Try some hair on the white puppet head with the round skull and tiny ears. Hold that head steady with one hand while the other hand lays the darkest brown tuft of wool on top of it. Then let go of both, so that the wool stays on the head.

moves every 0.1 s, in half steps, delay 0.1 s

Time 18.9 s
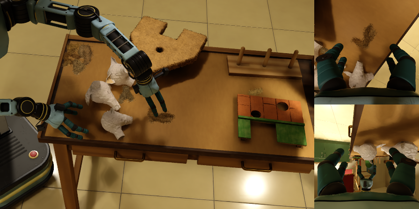C550 R447816491578559522472500596099t519442631i519558631m481558631r481442631e340751452 L512804510526596512547499412103t518559631i519440631m481441631r481559631e450758563

L558498522503544493500
L551498519503538493500
L537498514503530493500
L526498510502522494500
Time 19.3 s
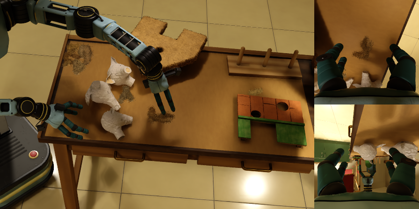C550 R447816491578559522472500596099t519442631i519558631m481558631r481442631e340751452 L524804514532595506520500402103t518559631i519440631m481441631r481559631e449758562

hold
L503498503
hold
hold
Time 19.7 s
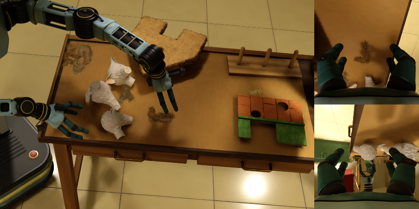C550 R447816491578559522472500596099t519442631i519558631m481558631r481442631e340751452 L527804515534594504512500401103t518559631i519440631m481441631r481559631e449758561

hold
hold
hold
L493500502
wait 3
R516510508t500501500e521502518 L496516500500502500500t500494500i500507500m500507500r500493500
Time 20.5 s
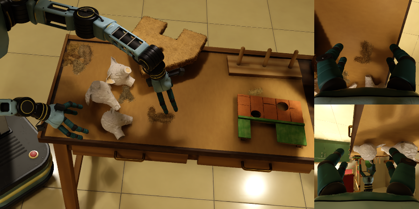C550 R447816491578559522472500596099t519442631i519558631m481558631r481442631e340751452 L527805515534594504512500401103t518559631i519440631m481441631r481559631e449758561

R537520514500502500500t500505501i500494501m500494501r500506501e541512534 L496538500t500488500i500513500m500513500r500487500
R561534521500504500500t500501501i500498500m500498500r500502500e559522554 L497562501500504500500t500488500i500513500r500487500
R572540525t500505501i500494501m500494501r500506501e568530568 L499574502500504500500t500488500i500513500m500512500r500487500
R574538525501504498500t500499499i500501499m500501499r500499499e561538570 L497578501500504500500t500488500i500513500m500512500r500487500
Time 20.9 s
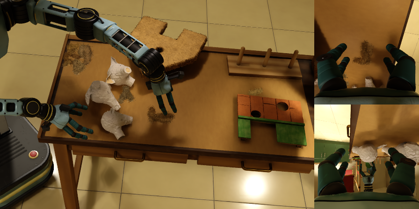C550 R453819493578559522473500596094t519445632i519555632m481555632r481445632e345753457 L527810514534594504511500401083t518549631i519450631m481451631r481549631e449761562

R567528525t500499499e554542567 L496574500500504500500t500498500i500504500m500504500r500496500
R562518523499504497500e539556555 L496562500t500493500i500511500m500511500r500489500
R558512522 L496550500t500499500i500502500m500502500r500498500
R550510521 L496540500t500493500i500509500m500509500r500491500
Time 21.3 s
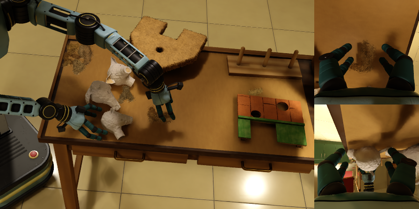C550 R465825497578559521474500597095t519445631i519555631m481555631r481445631e355759468 L527823514534594503509500400065t518541631i519460631m481460631r481539631e449766561

R541510515 L496532500t500498500i500501500m500501500r500499500
R524506511 L495520502t500495499i500508499m500508499r500493499
L495508502t501500500i500498500m500499500r500502500
Lt500501500i500498500m500498500
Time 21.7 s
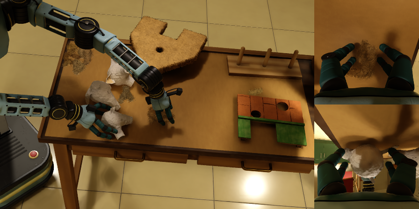C550 R473827500578559520475500597095t519444631i519556631m481556631r481444631e358770476 L528830514534594503509500400053t518535631i519466631m481466631r481534631e448769559

hold
R496498499500500500500
hold
hold
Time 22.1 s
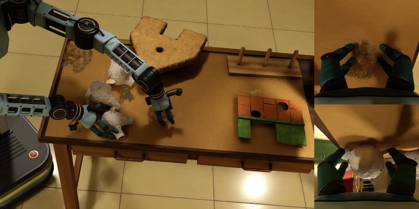C550 R474827500578559520475500597096t519444631i519556631m481556631r481444631e359770476 L528830514534594503509500400055t518536631i519465631m481464631r481535631e448770559

hold
Rt500507500i500493500m500494500r500506500 Lt500495500i500505500m500505500r500495500
Rt500513500i500487500m500488500r500512500
Rt500513500m500488500r500512500 Lt500495500i500505500m500505500r500495500
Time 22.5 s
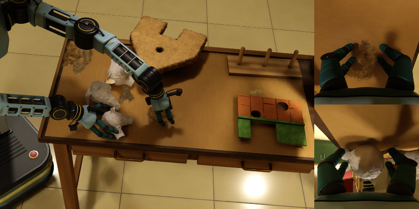C550 R474827500578559520475500597093t519445631i519555631m481555631r481445631e359770476 L528830514534594503509500400054t518535631i519465631m481465631r481535631e448770559

Rt500512500i500487500m500488500r500512500 Lt500495500i500505500m500505500r500495500
Rt500505500i500489500m500490500r500512500 Lt500495500i500505500m500505500r500495500
Rt500505500i500494500m500501500r500506500 Lt500495500i500505500m500505500r500495500
Ri500495500m500501500r500506500 Lt500495500i500505500m500505500r500495500
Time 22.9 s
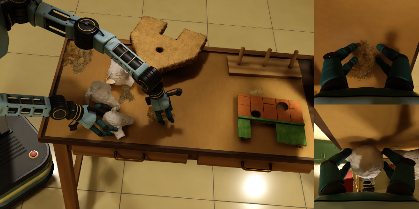C550 R474827500578559520475500597065t519460631i519542631m481544631r481455631e359770476 L528830514534594503509500400041t518529631i519471631m481471631r481529631e448770559

Ri500495500 Lt500495500i500505500m500505500r500495500
Rr500506500 Lt500495500i500505500m500505500r500495500
Lt500495500i500505500m500505500r500495500
Lt500495500i500505500m500505500r500495500
